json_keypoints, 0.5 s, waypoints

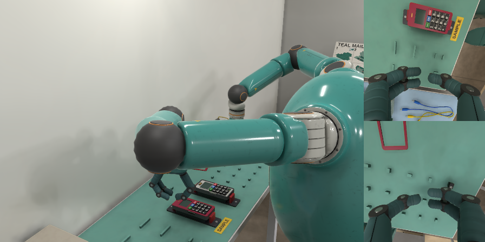R 378 -253 849, 1 2 -100, 27 -96 -2, 11, tips 0 -15 129, 12 14 131, -12 14 130. L 347 249 941, -1 0 -100, -99 -14 1, 12, tips 0 15 130, 12 -14 130, -12 -14 130. Base. Camera -147 1015 1555, 48 -79 -39, -86 -51 -2
{"right": {"points": [377.6, -255.6, 969.4, 374.2, -238.3, 849.6, 382.6, -268.6, 849.1], "thumb": [0.0, -14.8, 129.4], "index": [11.5, 13.7, 130.5], "middle": [-11.5, 13.7, 130.4]}, "left": {"points": [348.2, 249.1, 1060.6, 331.5, 246.7, 940.7, 363.1, 251.2, 940.5], "thumb": [0.0, 15.1, 129.6], "index": [11.5, -13.9, 130.4], "middle": [-11.5, -14.0, 130.3]}, "base": [0.0, 0.0, 0.000]}

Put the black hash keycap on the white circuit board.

{"right": {"points": [396.9, -315.4, 935.8, 398.0, -297.9, 816.0, 397.6, -329.6, 815.6], "thumb": [0.0, -14.8, 129.5], "index": [11.5, 13.6, 130.6], "middle": [-11.5, 13.8, 130.3]}, "left": {"points": [348.4, 249.2, 1060.5, 331.9, 246.9, 940.6, 363.0, 251.3, 940.4], "thumb": [0.0, 15.9, 129.7], "index": [11.5, -14.4, 130.5], "middle": [-11.5, -13.5, 130.2]}}
